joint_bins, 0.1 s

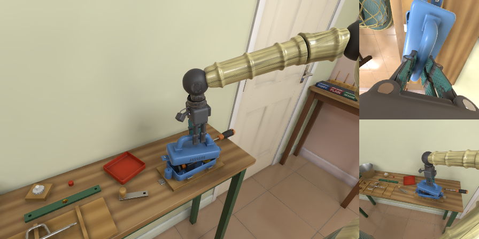R joints 133 47 43 116 -72 -76 -17, 648 -278 1028, -4 -14 -99, 95 -31 1, 21. Torso joints 645. Base. Camera 191 196 1514, 65 -54 -53, -60 -80 7

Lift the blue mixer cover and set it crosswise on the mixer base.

129 127 126 127 132 129 143 0 128 128 128 128
